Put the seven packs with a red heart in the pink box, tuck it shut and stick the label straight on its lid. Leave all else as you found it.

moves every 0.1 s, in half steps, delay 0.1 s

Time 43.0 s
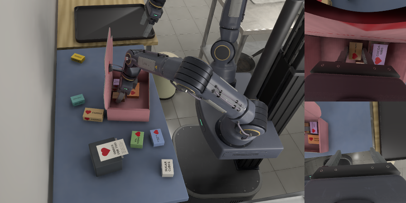C547 R499691539466594494483500599091e594614545 L475729465469595499498500600044e538639409

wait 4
L503498496
hold
hold
hold
L500476498
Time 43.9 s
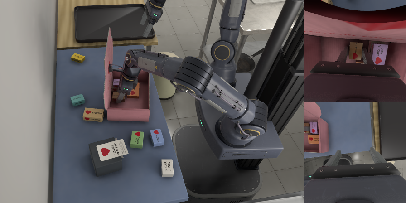C547 R499691539466594494483500599091e594614545 L476729464469595499498500600044e538639409

L500450498
L502422500
L505404495500500500532
L519408471500502500500
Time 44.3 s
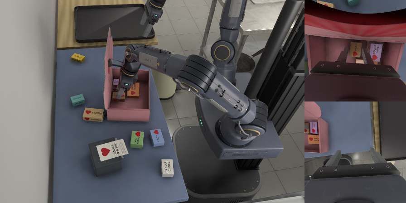C547 R499691539466594494483500599091e594614545 L475719464469595499498500600044e541636408

L534426445e551466448
L548456421500502500500
L554480410500504500500
L559488402500504500500
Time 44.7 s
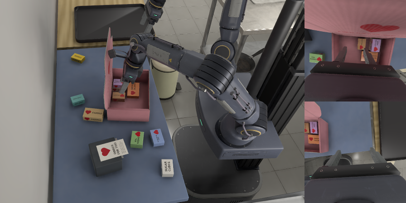C547 R499691539466594494483500599091e594615545 L483703451469595500500500600067e556627395

L559490404500504498500
L559492404500504498500
L556492406500504500500
L556492406500504500500
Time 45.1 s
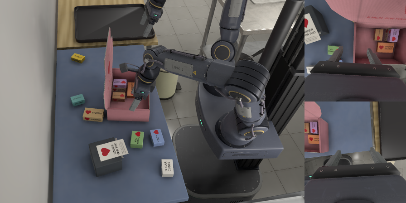C547 R499691539466594494483500599091e594615545 L495702431469595501503500600076e576621385

L554498410500504500500
L540524419
L520550439498502500500
L502556464
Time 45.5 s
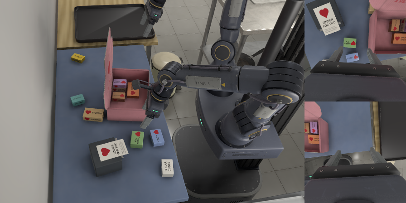C547 R499691539466594494483500599091e594615545 L504703414468595502505499600076e589618383

L492546487
L494526499500500500500
L500508502
hold
